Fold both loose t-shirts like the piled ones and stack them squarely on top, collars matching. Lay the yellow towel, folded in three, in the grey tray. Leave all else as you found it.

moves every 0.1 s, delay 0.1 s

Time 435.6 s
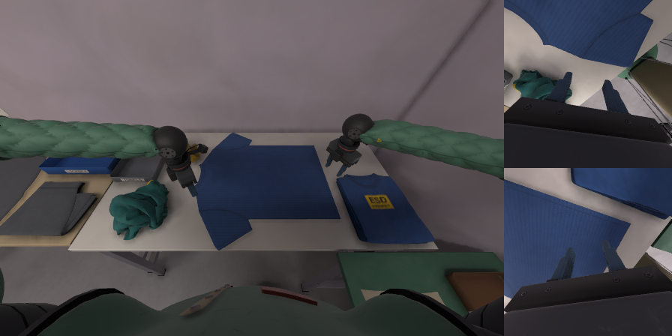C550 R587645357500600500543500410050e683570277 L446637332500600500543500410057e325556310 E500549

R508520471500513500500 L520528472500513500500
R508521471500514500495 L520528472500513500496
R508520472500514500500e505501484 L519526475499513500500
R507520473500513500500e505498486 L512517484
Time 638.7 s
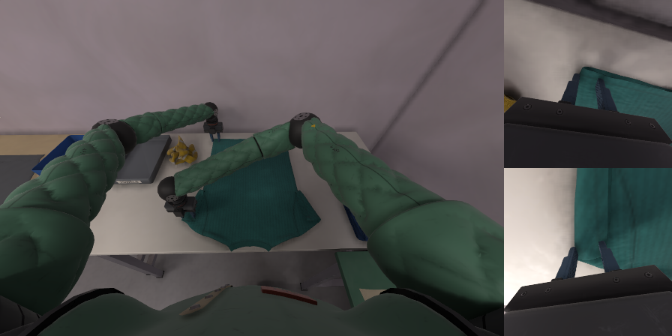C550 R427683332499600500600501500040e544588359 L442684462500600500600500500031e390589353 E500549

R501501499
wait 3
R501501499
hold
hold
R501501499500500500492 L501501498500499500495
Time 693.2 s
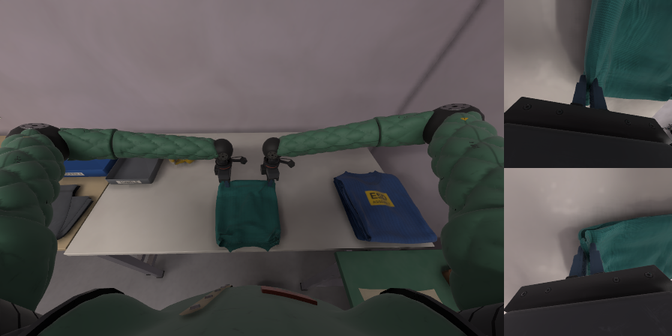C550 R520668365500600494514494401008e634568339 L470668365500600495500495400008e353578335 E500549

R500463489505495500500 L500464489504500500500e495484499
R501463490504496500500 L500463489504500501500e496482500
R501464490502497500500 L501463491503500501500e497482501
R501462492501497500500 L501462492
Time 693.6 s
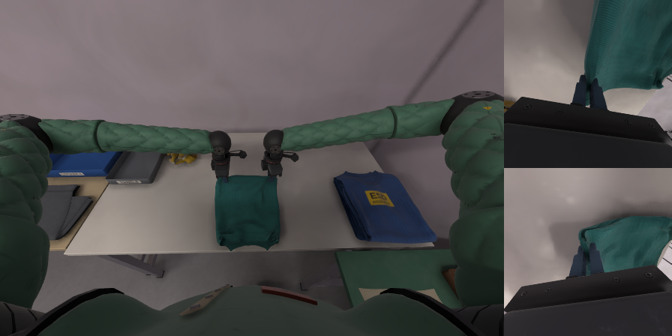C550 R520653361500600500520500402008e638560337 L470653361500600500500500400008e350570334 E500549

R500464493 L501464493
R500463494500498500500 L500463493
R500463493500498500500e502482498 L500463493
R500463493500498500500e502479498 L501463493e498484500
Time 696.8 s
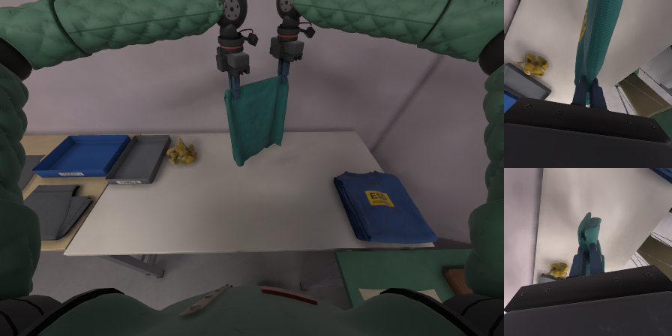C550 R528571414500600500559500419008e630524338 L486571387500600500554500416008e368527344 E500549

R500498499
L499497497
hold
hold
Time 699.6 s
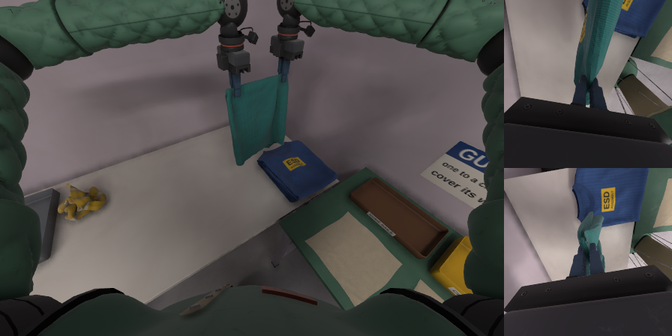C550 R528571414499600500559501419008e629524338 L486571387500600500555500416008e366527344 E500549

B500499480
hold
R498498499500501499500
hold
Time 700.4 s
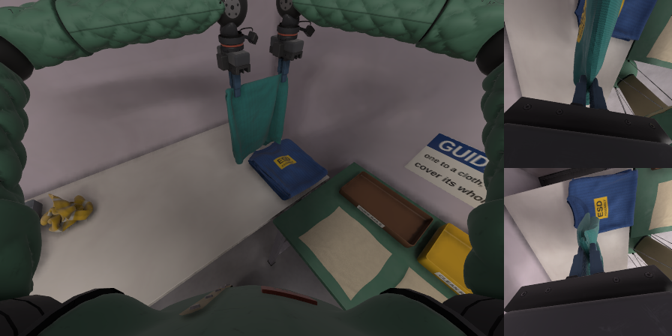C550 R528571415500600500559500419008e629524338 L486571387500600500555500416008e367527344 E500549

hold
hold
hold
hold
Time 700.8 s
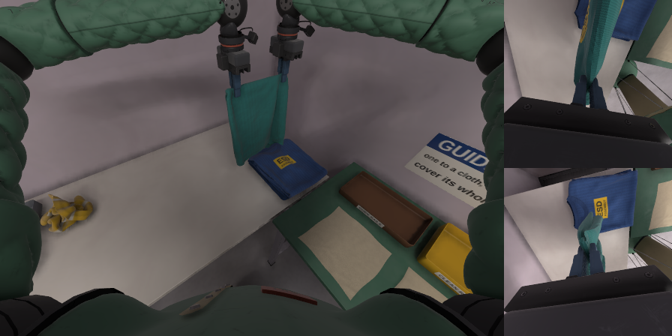C550 R528571415500600500559500419008e630524338 L486571387500600500555500416008e367527344 E500549

hold
hold
hold
hold
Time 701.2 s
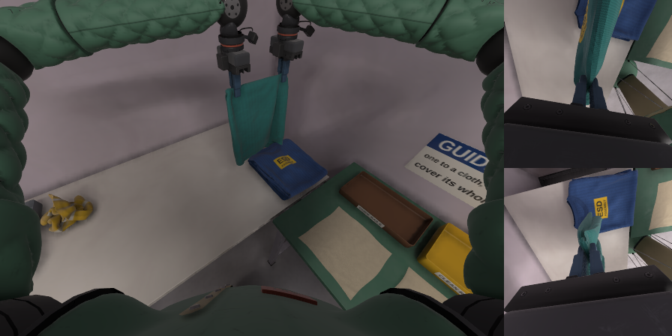C550 R528571415500600500559500419008e629524338 L486571387500600500555500416008e367527344 E500549

hold
hold
hold
hold
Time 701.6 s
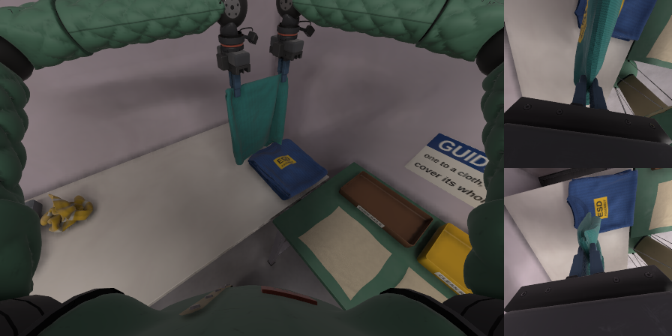C550 R528571415500600500559500419008e629524338 L486571387500600500555500416008e367527344 E500549

hold
hold
hold
hold
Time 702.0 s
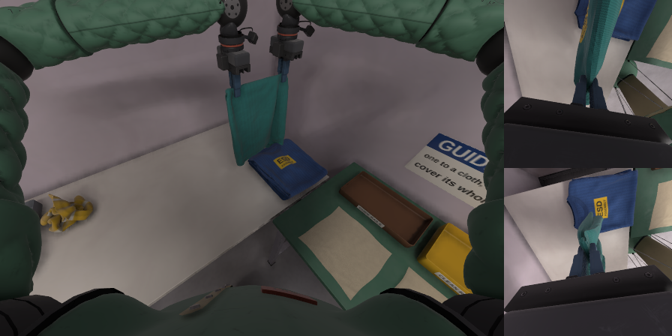C550 R528571415500600500559500419008e629524338 L486571387500600500555500416008e367527344 E500549

hold
hold
hold
hold
hold
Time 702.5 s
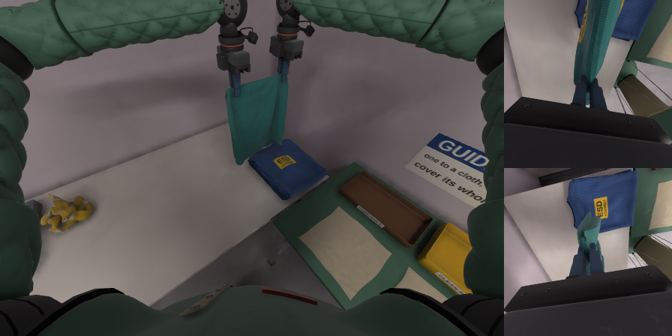C550 R528571415500600500559500419008e629524338 L486571387500600500555500416008e367527344 E500549

hold
hold
hold
R500498500 L500499500
R502499509 L502499509
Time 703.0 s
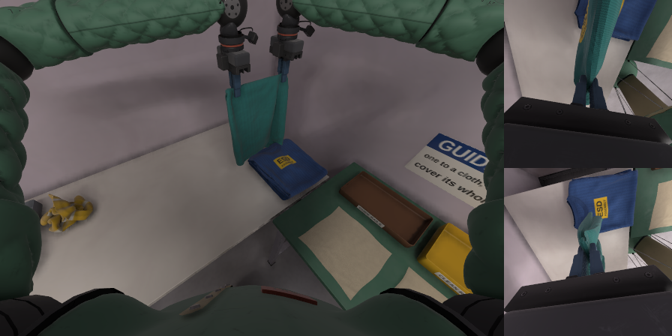C550 R528571415500600500559500419008e629524338 L486571387500600500555500416008e367527344 E500549

R504499518500501500500 L504499518
R505500524 L505499524
R505499525 L506500525
R504499525 L506499524
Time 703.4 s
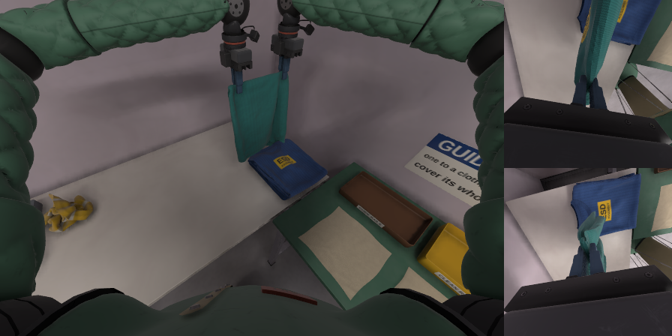C550 R530571424500600500558500419008e626525341 L488571396500600500555500416008e372528347 E500549

R505498524501501500500e482504511 L505498523e518502510
R505498523e481502511 L505498523
R504498523501501500500 L505498523501499500500
R504498523500501500500 L505499523
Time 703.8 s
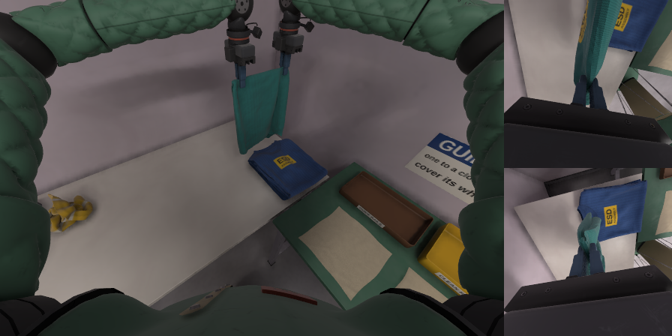C550 R533571436500600500557500418008e621525343 L491571408500600500556500417008e378527349 E500549

R505500524500501500500 L505499524
R504499524 L505499524500500500500
R504499524501501500500 L506499524
R505498524501502500500 L505499524
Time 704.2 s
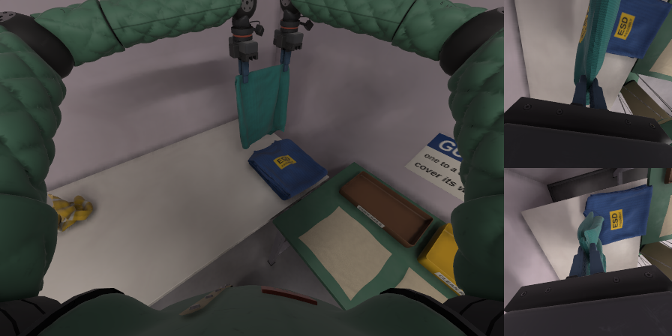C550 R535572446500600500557500417008e616527346 L493572418500600499556499417008e384529352 E500549

R504499523e472505513 L504499523e523502511
R501503519 L501502519e518504508
R497506515 L498506515
R495510514 L496510514
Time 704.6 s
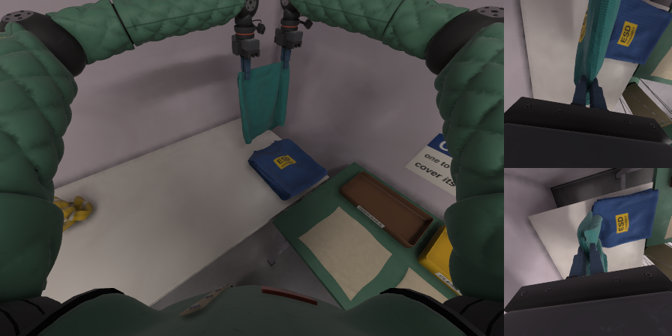C550 R535574455500600500556500417008e610527349 L494574427500600500556500417008e389529354 E500549

R495511515 L495511515
R496511515 L495511515
R496510514 L496511514
R496510514 L496510514
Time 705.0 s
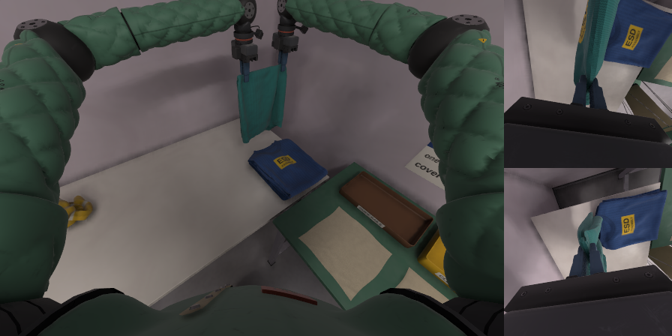C550 R534579460500600500556500417008e604531352 L493579432500600500556500417008e391532355 E500549

R496511512 L497510512
R500514504 L500514504
R503519495e491514505 L503519495e508513506
R506521491 L505522491e508513505
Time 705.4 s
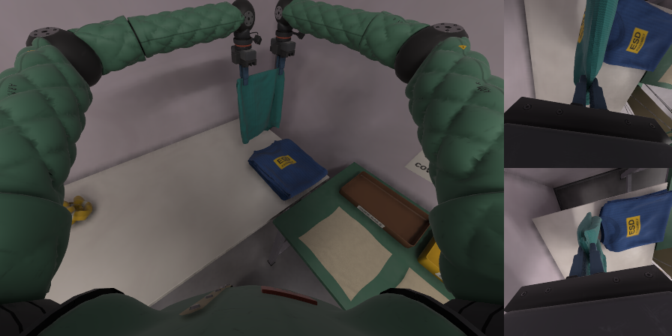C550 R534587463500600500556500417008e602534353 L493587434500600500556500417008e392536356 E500549

R506520490 L506520491
R508516488501500501500 L508517488501500501500
R508512486502500501500 L509511486502500502500
R510508485502501501500 L510509484502500502500
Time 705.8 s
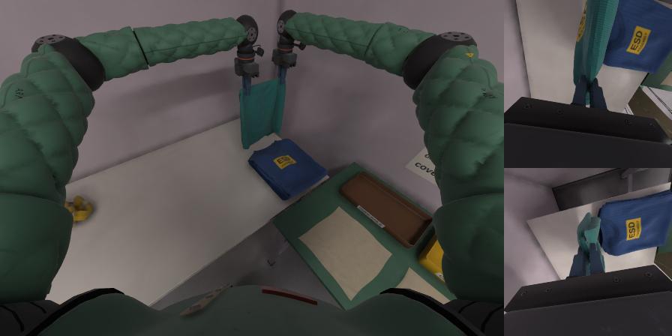C550 R537594459499600502556502417008e609537351 L495593431499600501556502417008e392538356 E500549

R510508483502501502500 L510509483502500501500
R510508484502500502500 L510509484502500501500
R510509484502500502500 L510509484502500501500
R509509485502500502500e511510496 L510509484502501502500
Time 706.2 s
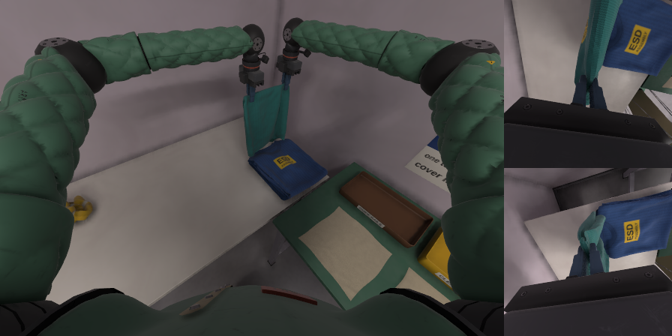C550 R541598453497600505556506417008e619540347 L500598425497600504556505417008e392540357 E500549

R510509484502500502500e512508495 L509509484503500502500
R510509483503500502500 L510508483503500502500
R511509482503501502500 L510509482503500502500
R511509482503501502500 L511508482503501502500e511503504
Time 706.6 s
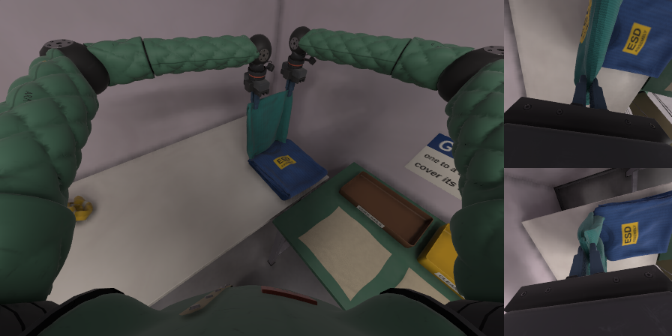C550 R546603446494599509556511418008e629542341 L504602418494599508556510418008e393540358 E500549

R510509482503500502500 L511509482503501502500
R510508482503500502500 L510508483503500502500
R511508482503500502500 L510510481503500502500
R510508483503500502500 L510509482503500502500
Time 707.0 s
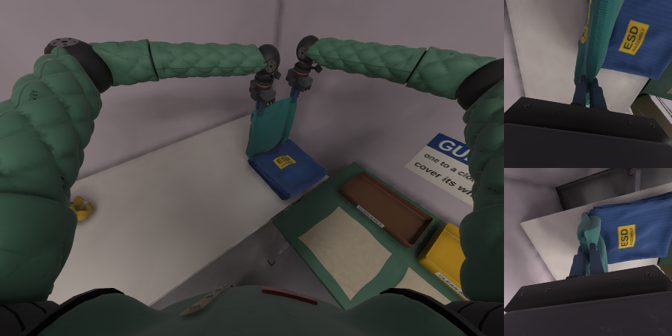C550 R550607439492599513555516418008e638544335 L508607411491599513555516418008e395540358 E500549

R510509482503500503500 L511510482503500502500
R511510482503500503500e515509489 L511509482503500502500
R511509482503500502500 L511509482503500502500
R509507483503500502500 L510507483504500503500
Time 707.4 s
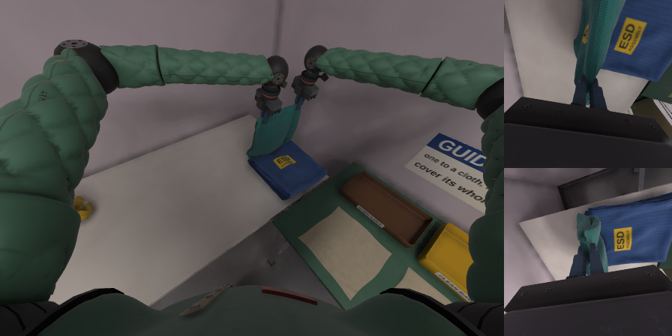C550 R555611433488598518555521419008e646547329 L513611404488598517555521419008e399541360 E500549

R509507483504501503500 L509507484504500503500
R509506484504500503500 L509506485504500503500e514501504
R510506484504500503500 L509507484504500502500e515501504
R509506485504500503500 L509506484504500502500
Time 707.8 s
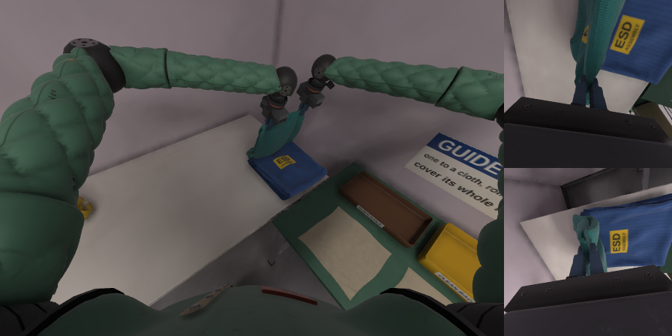C550 R559615426484596523554528420008e654550321 L517615398485596523554528420008e403540361 E500549

R508506485503500503500 L508506485503500503500
R504503490502500502500 L505503490502500502500
L501500496
hold
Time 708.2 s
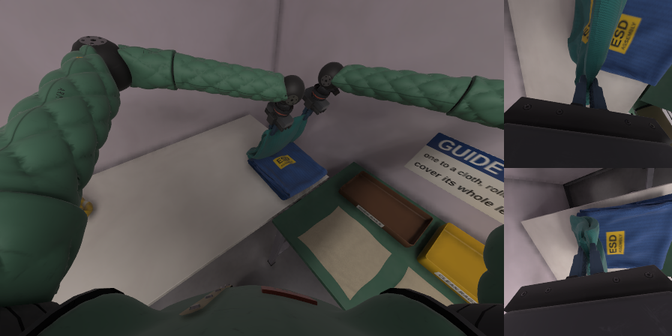C550 R561617423482595526553532421008e658552317 L520617395482595526553532422008e406540362 E500549

hold
R499498499
hold
hold
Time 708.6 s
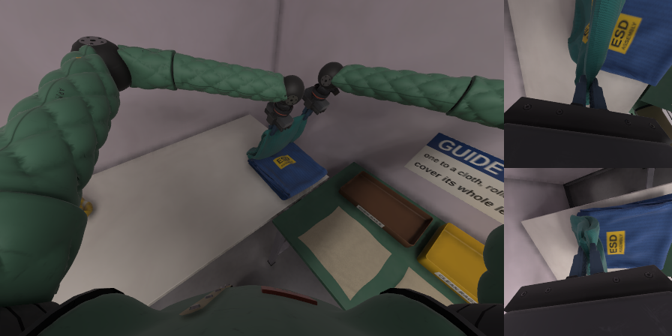C550 R561617422482595526553531421008e658552317 L520617395482595526553531421008e407540362 E500549

R500497498
hold
hold
hold
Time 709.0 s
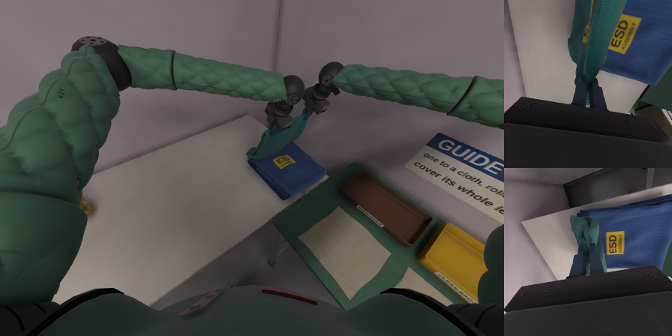C550 R561617422482595526553532421008e658552317 L520617395482595526553531421008e406540362 E500549

hold
R499498499
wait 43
R502500494502500500500 L502500493502500501500
R505502489503500501500 L506502488503501502500
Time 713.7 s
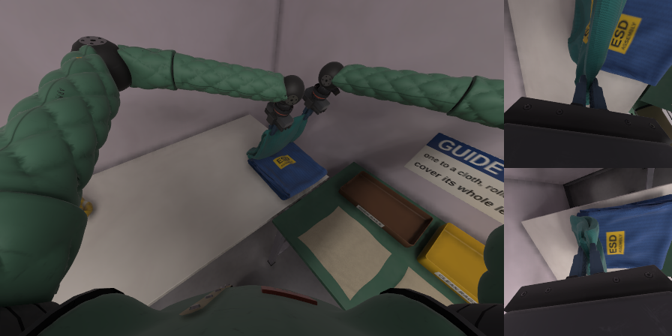C550 R562617422482595527553532422008e659552316 L520617394482595526553532422008e407540362 E500549

R508503485503500502500 L509503485503501502500
R509502486503501502500 L509503486503500502500
R507503486503500502500e508503490 L507504486503500502500
R506503487503500502500 L506504486503500502500
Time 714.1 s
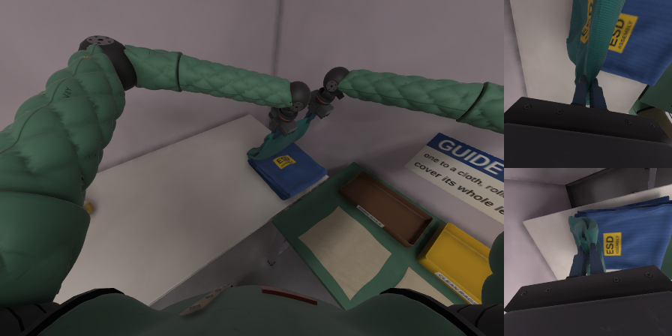C550 R565619417480593530552536423008e664553309 L523619389480593530552537423008e412540363 E500549

R506503487503500502500 L506503486503500502500
R507504486503500502500 L507503486503500502500
R507503486503500503500 L508503486503500502500
R507502487503500502500 L508503487503500502500
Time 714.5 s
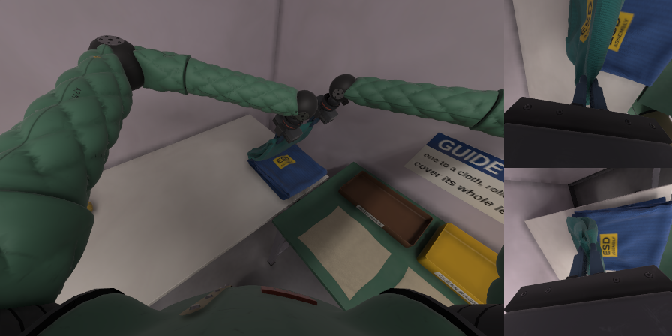C550 R568621411477591534551542425008e669555302 L527621383477591534551542425008e417540364 E500549

R504501492502500501500 L504501491
hold
hold
R497498499
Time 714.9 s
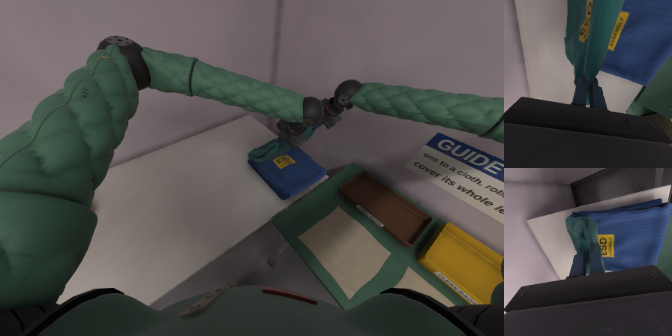C550 R569622410476590536551543425008e670555301 L528622382476590536550543425008e418540364 E500549

hold
hold
hold
L500498499501500500500
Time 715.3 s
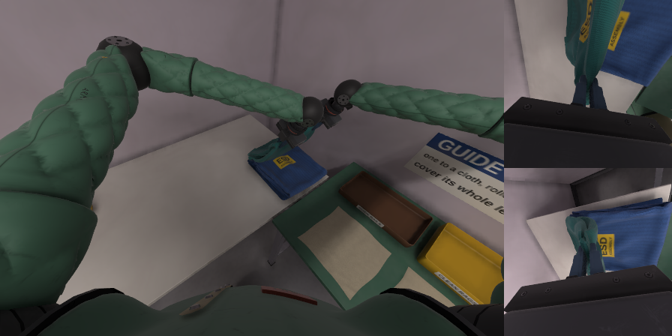C550 R569622410476590536551543425008e671555300 L528622381476590536550543425008e419540364 E500549

R499498499501500500500 L499498499
hold
hold
hold
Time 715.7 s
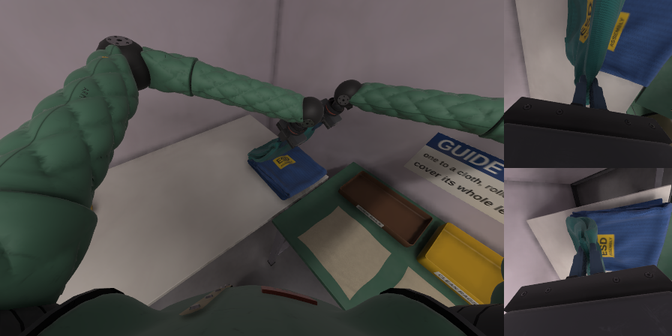C550 R569622410476590536551543425008e671555300 L528622381476590536550544425008e419540364 E500549

hold
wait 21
R502505493501500501500 L503505494501500501500e511504502
R506512488502500502500 L506512488502500502500e518507503
R509515485503500502500 L509515485503500502500e522509503
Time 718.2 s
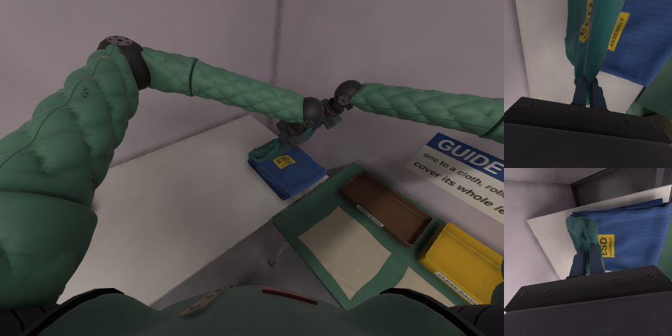C550 R570624408476590537550544426008e673557297 L529624380475590537550544426008e422541364 E500549

R510515486503500502500 L509515485503500502500
R508514486503500502500 L508514487503500502500
R507515486503500502500 L508515487503500502500
R507514486503500502500 L507515487503500501500
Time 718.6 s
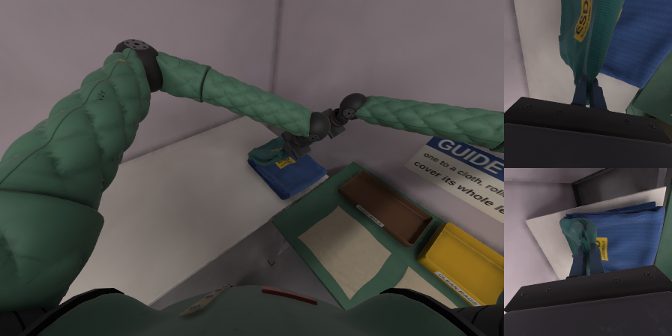C550 R574630403473587540549549428008e676560290 L532630375472587541549549428008e429543366 E500549

R508515486503500502500 L508515486503500501500
R508514486503500502500e505504489 L508515486503500502500
R508515486503500502500 L509515486
R507515488503500502500 L507516488502500502500
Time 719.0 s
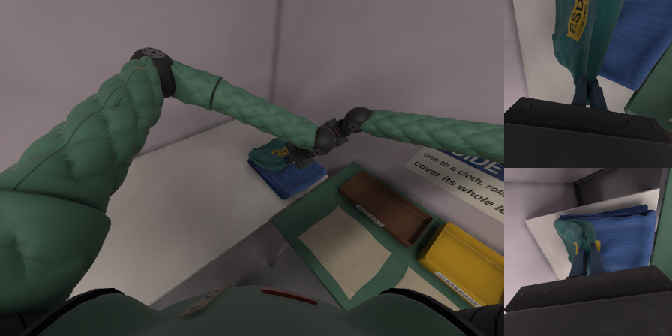C550 R578637397471585544548553430008e679562283 L536637369471585544547553430008e436548366 E500549

R506516489502500502500 L505517489503500502500
R503510493 L503511492
hold
hold
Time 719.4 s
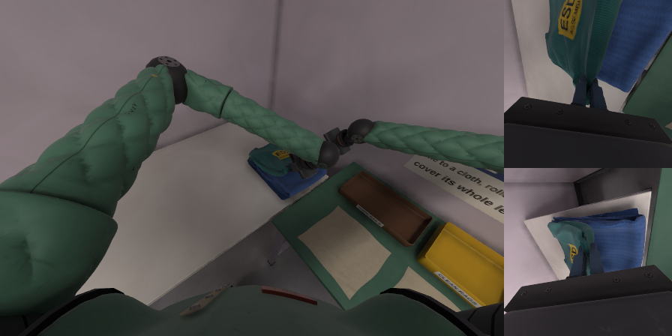C550 R580643394469583546547555431008e680563280 L538643366469583546546556431008e440551366 E500549

R498498499
hold
hold
R499498499501500500500
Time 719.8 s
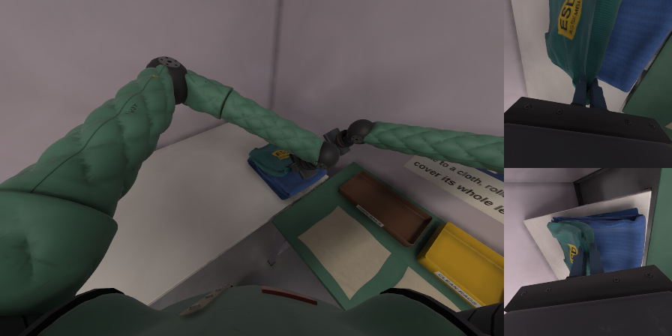C550 R580643394469584546547555431008e680563280 L538643366469583546547556431008e441551366 E500549

R500502497 L501502497
R503509493502500501500 L503509494501500501500e512506500
R505516490503500502500 L505515490502500501500
R506518489503500502500 L506517489503500502500
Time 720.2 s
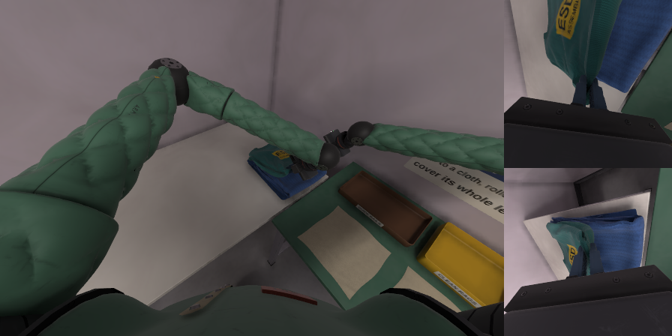C550 R581648392468582548546557432008e681565278 L540648364468582547546557432008e444553366 E500549

R506519489503500502500 L506519488503500502500
R506517489503500502500 L506518489503500502500
R505517489503500502500 L505518490502500502500
R504517490503500502500 L505516491503500502500
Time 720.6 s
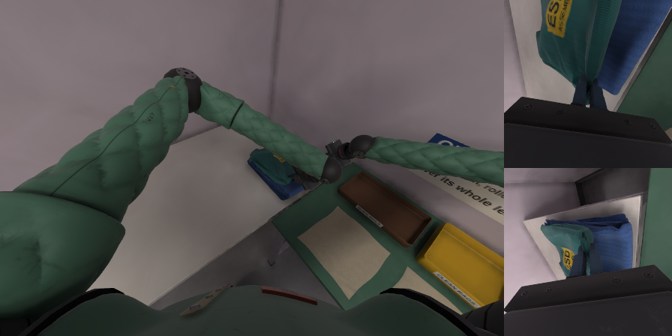C550 R583655389466580550545560434008e682568273 L542655361466580550545560434008e451559365 E500549

R504516492503500502500 L504516491503500502500
R504517491503500502500 L504517491503500502500e519512497
R503513493 L504513492502500501500
R501506495501500501500 L501506496
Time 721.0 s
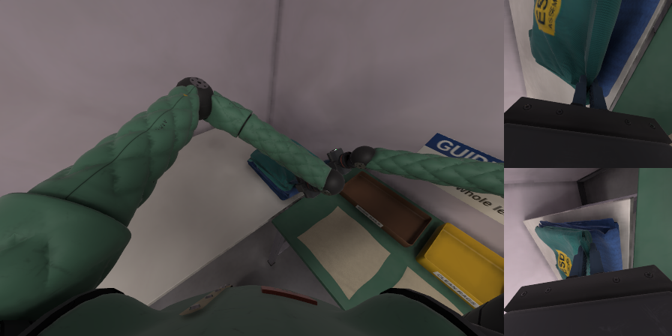C550 R586663385464577553543564436008e683571270 L544662358464577553543564436008e457563364 E500549

hold
hold
hold
hold
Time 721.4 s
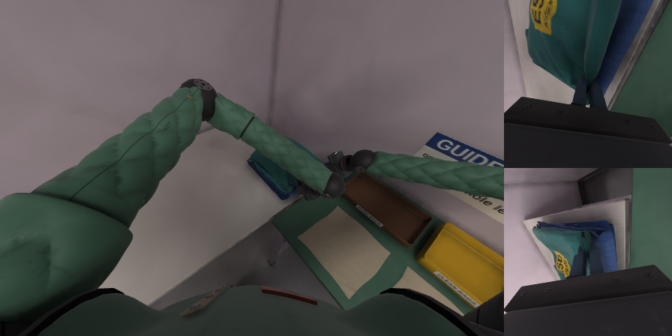C550 R586663385464576554543565437008e683571270 L544663357464577553543564436008e457564364 E500549

hold
R499499499
hold
R498499499
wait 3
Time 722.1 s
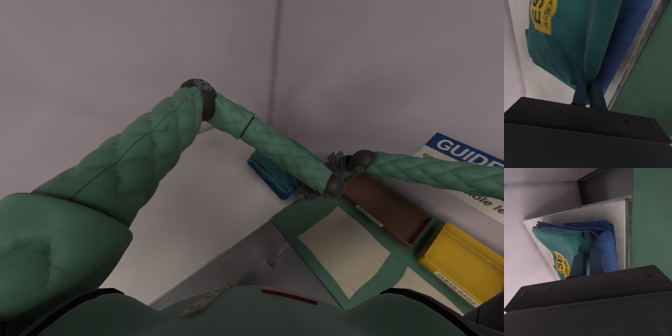C550 R586664385464576554543565437008e683571270 L544663357464577553543564436008e457564364 E500549

R502500494 L503501494501500500500
R504502491500500500505 L505503490501500500505
R504501492 L504502491
R501498496500500500506 L501499497501500500506
L499498499
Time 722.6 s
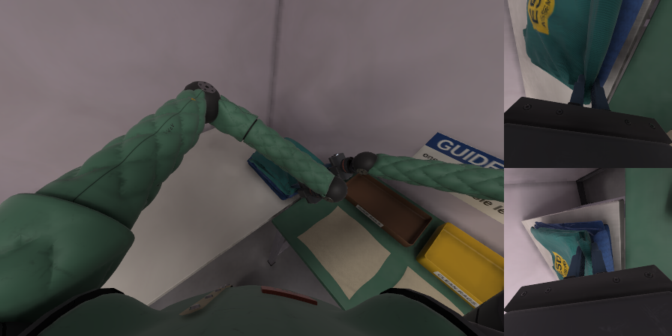C550 R587664383464576553543565437019e684570268 L546664355464576554543565437019e460565364 E500549

R498497499500500500509 L498497500500500500509
R498497499
R499497498 L500497498
R503495493499500499500 L504495492
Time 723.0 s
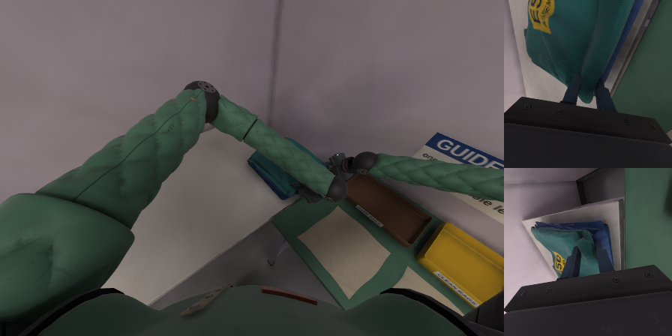C550 R587664383464576553543564437028e684570267 L546664355464576554543565437028e460565364 E500549

R508493487498500498500 L507493487
R510492483498500497500 L509492484
R509493483497500498500 L509492484
R509493483497500498500 L509492485e515500497
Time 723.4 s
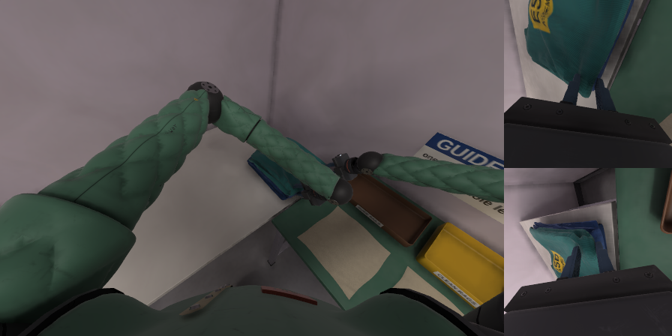C550 R590662378466579551544562435028e686568262 L549662350464576554543565437028e464565363 E500549

R508491485497500498500e503492492 L506491486500500499500
R505485490495500496500 L492485489496500497500
R500477496493500495500 L476478493493500495500
R497475498493500495500 L466475496491500494500
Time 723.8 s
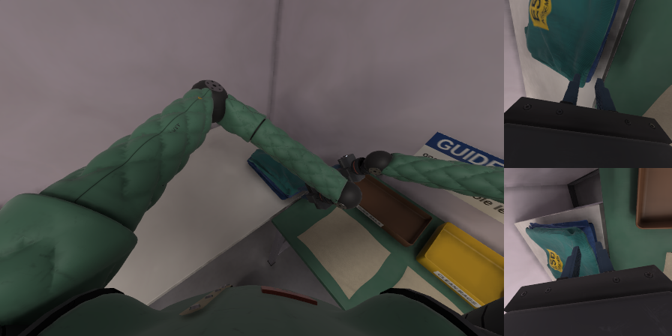C550 R593657373469583546546556431028e686564259 L548657346466579551544562435028e458562365 E500549

R497474498493500495500 L464475495491500494500
R499473498493500495500 L465475494491500494500
R500474498493500495500 L468475494491500494500e450489502
R500474498492500495500 L468474495491500494500
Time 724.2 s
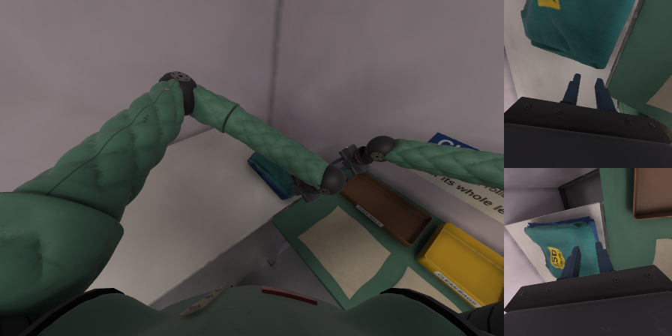C550 R594645373476590536550544425028e687562261 L533646343474589539549547426028e437558367 E500549

R500474498492500494500 L467474495491500494500
R499473498493500494500 L466475495491500494500
R498474499493500495503 L465476496491499494503
R498476504494498496500 L462480499493499495500
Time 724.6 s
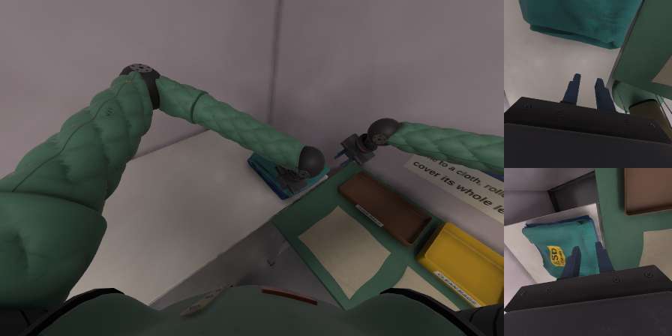C550 R594635372483595526553531421028e686559265 L519635342482595527553532421028e412554365 E500549

R497480509495496496505e493493523 L460485503495500496505e447495487
R498482511496495496500 L459489505495500497500e448493485
R498481513497495496503 L460489505495500497503
R497480513497495496500 L458489505496500497500
